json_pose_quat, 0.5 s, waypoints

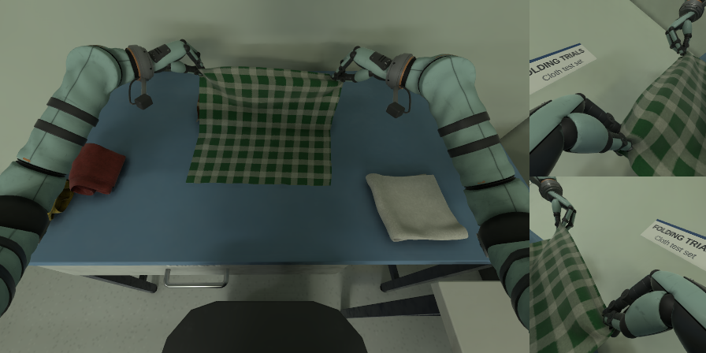R 650 -170 940, 41 46 -79, 53 59 61, 0, tips 15 40 103, 19 45 106, 4 32 102. L 664 149 946, 40 -47 -79, -50 61 -61, 0, tips 14 -38 105, 19 -44 106, 3 -38 105. Base. Head 0 48. Camera 167 0 1298, 52 0 -86, 0 -100 0
{"right": {"position": [0.650, -0.170, 0.940], "rotation": [0.116, 0.338, 0.883, 0.304], "gripper": 0.000, "thumb": [0.015, 0.040, 0.103], "index": [0.019, 0.045, 0.106], "middle": [0.004, 0.032, 0.102]}, "left": {"position": [0.664, 0.149, 0.946], "rotation": [0.114, -0.322, 0.889, -0.304], "gripper": 0.000, "thumb": [0.014, -0.038, 0.105], "index": [0.019, -0.044, 0.106], "middle": [0.003, -0.038, 0.105]}, "base": [0.000, 0.000, 0.000], "head": [0.000, 0.839]}

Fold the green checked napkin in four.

{"right": {"position": [0.621, -0.168, 0.921], "rotation": [0.124, 0.352, 0.877, 0.303], "thumb": [0.017, 0.065, 0.087], "index": [0.015, 0.020, 0.094], "middle": [0.005, 0.028, 0.099]}, "left": {"position": [0.631, 0.153, 0.926], "rotation": [0.118, -0.333, 0.885, -0.302], "thumb": [0.018, -0.073, 0.086], "index": [0.014, -0.020, 0.093], "middle": [0.005, -0.028, 0.099]}}
